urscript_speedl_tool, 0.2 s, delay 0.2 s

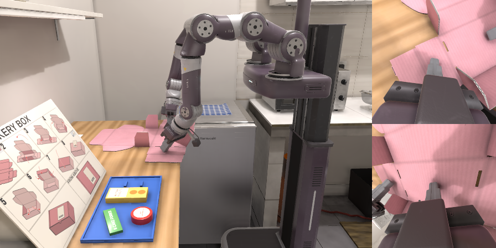R -84 460 1250, -11 89 -44, -2 44 90, 0. L -92 457 1060, -48 80 37, 63 2 77, 0. Base. Camera 1378, 0 32 95, 100 1 0

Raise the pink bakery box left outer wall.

speedl(in_tool([-0.001, 0.000, -0.002, 0.00, 0.00, 0.00]), a=5) # right
rq_move(255) # right
speedl(in_tool([-0.004, 0.003, -0.003, 0.00, 0.00, 0.00]), a=5) # left
rq_move(254) # left
set_base([0.000, 0.000, 0.00])
